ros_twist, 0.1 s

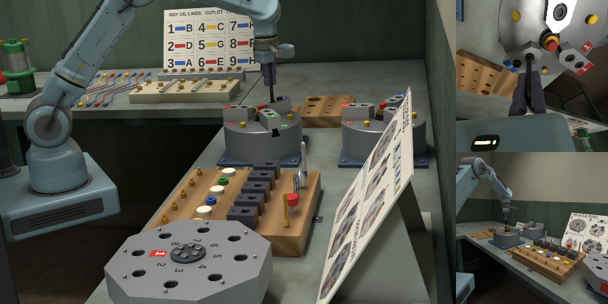R 628 -128 186, 1 1 -100, -100 -9 -1, 7. Base. Camera -163 -1643 622, 37 86 -35, 90 -42 -9

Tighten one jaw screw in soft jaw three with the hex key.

twist: {linear: {x: -0.002, y: -0.003, z: -0.007}, angular: {x: 0.00, y: 0.00, z: 0.00}}
gripper: {position: 0.000}
cmd_vel: {linear: {x: 0.000, y: 0.000}, angular: {z: 0.00}}
